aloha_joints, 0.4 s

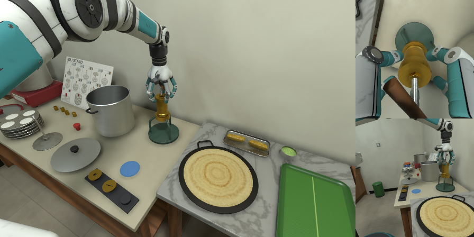R joints 5 65 48 0 67 -48, 784 -61 990, 0 0 -100, 73 68 0, 72, tips 0 -44 147, 42 -14 147, 26 36 146, -26 35 146, -41 -13 147. Torso joints 779. Base. Camera 104 -274 1383, 79 16 -59, 20 -98 0
[0.086, 1.129, 0.835, 0.004, 1.175, -0.834, 0.45, 0.000, -0.044, 0.147, 0.042, -0.014, 0.147, 0.026, 0.036, 0.146, -0.026, 0.035, 0.146, -0.041, -0.013, 0.147, 0.779, 0.000, 0.000, 0.000]

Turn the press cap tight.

[0.086, 1.130, 0.837, 0.003, 1.174, -0.796, 0.36, 0.000, -0.034, 0.147, 0.033, -0.011, 0.147, 0.021, 0.029, 0.146, -0.021, 0.028, 0.146, -0.032, -0.010, 0.147, 0.779, 0.000, 0.000, 0.000]
